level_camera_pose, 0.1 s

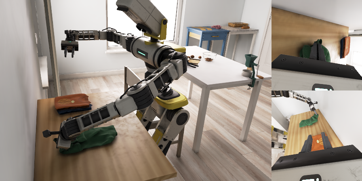R -416 407 1446, 14 43 -89, -98 -8 -19, 32. L -331 651 872, -50 69 52, 1 -60 80, 3. Base. Camera 710, 1 41 91, 100 -3 0
R396602611514543411402492481032 L417663468450569552501440580003 B500500500

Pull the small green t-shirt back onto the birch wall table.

R396602612 L417665468450570552498439579000
